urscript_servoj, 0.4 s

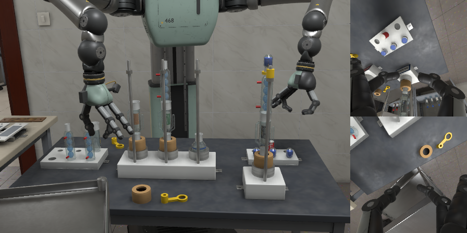R joints 107 46 -126 88 -66 11 84, 574 -358 231, 2 -1 -100, 68 73 1, 35, tips 0 -27 145, 23 102 129, 0 25 147, -23 102 129. L joints 103 66 -123 112 -54 0 -9, 488 319 203, 14 -20 -97, 80 60 -1, 35, tips 0 27 129, 23 -100 131, 0 -25 130, -23 -102 129. Torso joints 794. Base. Camera 1655 -339 611, -93 18 -31, 20 98 -3
servoj([1.8603, 0.8080, -2.2011, 1.5335, -1.1461, 0.1899, 1.4614]) # right
rq_move(184) # right
set_thumb([0.000, -0.027, 0.145]) # right
set_index([0.023, 0.102, 0.129]) # right
set_middle([0.000, 0.025, 0.147]) # right
set_ring([-0.023, 0.102, 0.129]) # right
servoj([1.8056, 1.1563, -2.1533, 1.9555, -0.9502, 0.0045, -0.1650]) # left
rq_move(184) # left
set_thumb([0.000, 0.027, 0.129]) # left
set_index([0.023, -0.100, 0.131]) # left
set_middle([0.000, -0.025, 0.130]) # left
set_ring([-0.023, -0.102, 0.129]) # left
set_torso([0.794])
set_base([0.000, 0.000, 0.0000])

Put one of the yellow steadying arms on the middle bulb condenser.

servoj([1.7942, 0.7788, -2.1707, 1.5901, -1.0845, 0.0704, 1.2571]) # right
rq_move(185) # right
set_index([0.023, 0.103, 0.130]) # right
set_middle([0.000, 0.025, 0.146]) # right
servoj([1.8079, 1.1574, -2.1524, 1.9568, -0.9528, 0.0059, -0.1644]) # left
set_index([0.023, -0.104, 0.128]) # left
set_middle([0.000, -0.026, 0.131]) # left
set_torso([0.793])
set_base([0.000, 0.000, 0.0005])
